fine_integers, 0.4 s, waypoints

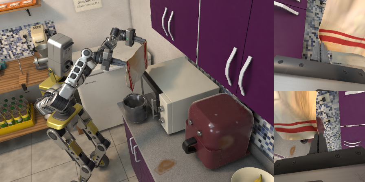R 528 19 504, 87 37 -34, 31 14 94, 2. L 516 326 499, 98 2 -20, -20 0 -98, 2. Camera 1153 -992 1163, -39 71 -59, 90 42 -10
52820,1932,50382,11873,17982,12561,187,51575,32621,49920,-13709,13390,-10895,181

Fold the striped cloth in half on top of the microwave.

52119,11450,48774,11422,17458,13127,430,53558,41999,48453,-13083,12650,-11208,0
